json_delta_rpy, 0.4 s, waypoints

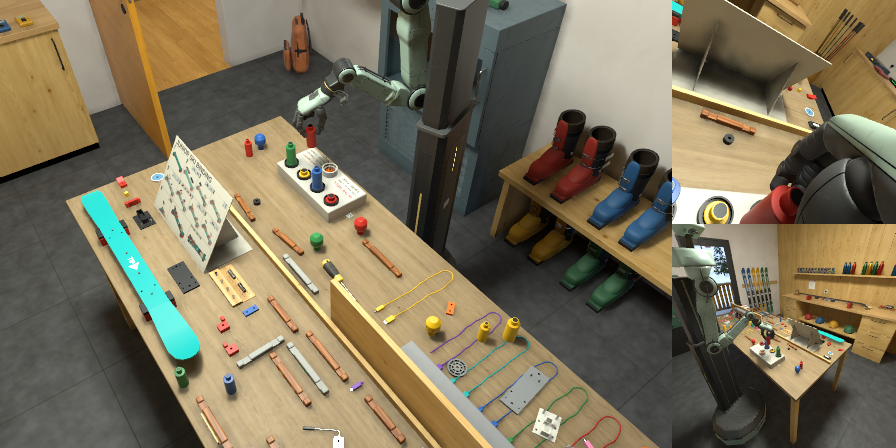R 279 294 1065, 1 0 -100, 75 66 1, 30, tips 19 31 148, 30 81 150, 8 80 150, -13 52 68. Base. Camera -771 1651 2298, 40 -58 -71, -82 -57 0

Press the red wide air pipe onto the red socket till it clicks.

{"arm": {"position": {"x": -108.1, "y": 57.9, "z": 3.3}, "rotation": {"roll": 0.2, "pitch": 0.3, "yaw": 2.2}, "grip": 0.13, "thumb": {"thumb_x": 1.1, "thumb_y": 12.6, "thumb_z": -2.7}, "index": {"index_x": -0.6, "index_y": -5.1, "index_z": -1.1}, "middle": {"middle_x": -0.1, "middle_y": -6.8, "middle_z": -2.1}, "ring": {"ring_x": 0.0, "ring_y": -0.6, "ring_z": 0.3}}}
